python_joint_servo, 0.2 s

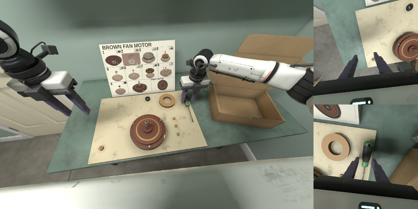R joints 79 41 -90 88 -99 82 -134, 509 -222 46, 0 0 -100, 3 -100 0, 50. L joints 104 65 -96 120 99 -93 55, 384 279 190, 0 0 -100, -1 -100 0, 60. Torso joints 392. Base. Camera 143 -7 531, 58 -5 -81, -9 -100 0
right.servo_j([1.374, 0.708, -1.573, 1.530, -1.721, 1.435, -2.337])
right.gripper.move(0.050)
left.servo_j([1.808, 1.129, -1.667, 2.089, 1.720, -1.624, 0.953])
left.gripper.move(0.060)
torso.move(0.392)
base.move(0.000, 0.000, 0.000)

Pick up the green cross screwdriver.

right.servo_j([1.344, 0.701, -1.584, 1.515, -1.744, 1.401, -2.338])
